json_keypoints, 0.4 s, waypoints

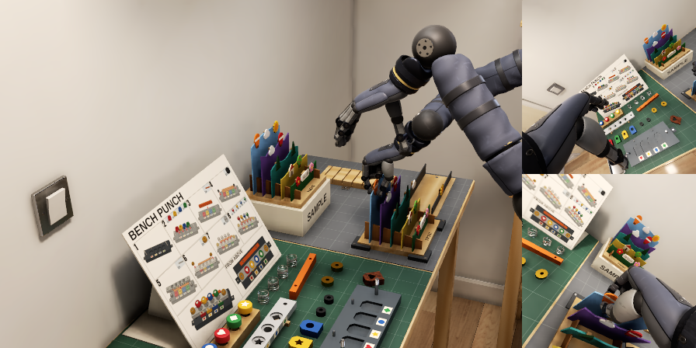R 501 127 153, 7 1 -100, 100 -3 7, 1, tips 16 36 124, 16 59 125, 6 45 63, -11 43 56, -22 42 51. L 404 459 431, 0 0 -100, -100 0 0, 96, tips 15 12 123, 21 -106 124, 4 -106 125, -13 -107 122, -28 -104 102. Base. Camera 50 1599 929, 42 -80 -43, -89 -45 -4
{"right": {"points": [492.5, 125.7, 272.5, 490.1, 127.3, 152.1, 511.3, 126.7, 153.5], "thumb": [15.7, 35.6, 123.8], "index": [15.9, 58.8, 125.4], "middle": [6.3, 45.0, 62.5], "ring": [-10.5, 42.8, 55.6], "little": [-22.0, 41.6, 50.8]}, "left": {"points": [404.0, 459.4, 551.2, 345.9, 459.3, 431.3, 461.9, 459.2, 431.2], "thumb": [15.0, 12.0, 123.1], "index": [21.1, -105.7, 124.2], "middle": [4.0, -106.2, 125.3], "ring": [-12.6, -106.9, 121.5], "little": [-28.1, -104.4, 102.2]}, "base": [0.0, 0.0, 0.000]}

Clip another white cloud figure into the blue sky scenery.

{"right": {"points": [491.9, 123.4, 281.0, 485.9, 125.2, 160.3, 514.6, 124.3, 162.3], "thumb": [15.7, 30.6, 123.8], "index": [14.9, 63.8, 125.4], "middle": [6.3, 44.9, 68.0], "ring": [-10.4, 41.4, 60.0], "little": [-21.1, 39.4, 56.1]}, "left": {"points": [403.9, 459.0, 551.5, 345.9, 459.0, 431.5, 461.9, 459.0, 431.5]}}
